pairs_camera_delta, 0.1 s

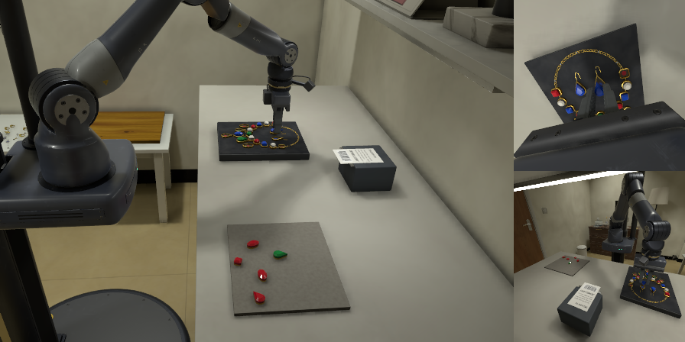R 60 -132 1279, -3 85 53, 11 53 -84, 17. Base. Camera 1428, 4 -86 -51

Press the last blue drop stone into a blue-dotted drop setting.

position x=+0 y=+3 z=+1 rotation rx=-0.1 ry=-0.1 rz=+0.2 grip=-17 | base forward=+0 left=+0 turn_left=+0.0
